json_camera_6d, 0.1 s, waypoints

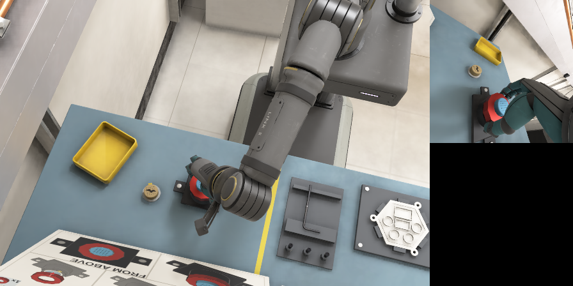R -23 86 934, -2 42 91, -53 -77 34, 54, tips 12 5 104, 18 72 105, 3 72 105. Base. Camera 929, 2 -42 -91
{"arm": {"position": [-0.023, 0.086, 0.934], "rotation": [-0.847, 0.474, -0.242, -0.531, -0.774, 0.344], "gripper": 0.054, "thumb": [0.012, 0.005, 0.104], "index": [0.018, 0.072, 0.105], "middle": [0.003, 0.072, 0.105]}, "base": [0.000, 0.000, 0.000]}

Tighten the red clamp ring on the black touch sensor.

{"arm": {"position": [-0.022, 0.085, 0.934], "rotation": [0.037, 0.909, -0.416, -0.999, 0.024, -0.036], "gripper": 0.070, "thumb": [0.012, -0.002, 0.104], "index": [0.018, 0.080, 0.105], "middle": [0.003, 0.080, 0.105]}, "base": [0.000, 0.000, 0.000]}
